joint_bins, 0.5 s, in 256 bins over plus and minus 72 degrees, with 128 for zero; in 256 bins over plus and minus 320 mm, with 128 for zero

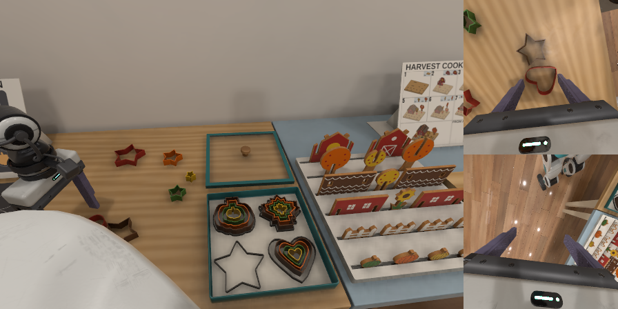R joints 155 78 -118 118 -61 115 -102, 300 -370 324, 0 0 -100, 56 83 0, 128. L joints 88 134 -100 128 -96 80 -66, 141 527 63, 0 0 -100, -87 -49 0, 90. Torso joints 398. Base. Head 40 40. Camera 135 55 527, 58 49 -64, 65 -76 0

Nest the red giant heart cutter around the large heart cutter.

128 128 128 128 128 128 128 255 128 128 121 127 123 122 128 221 128 128 128 128 128 128
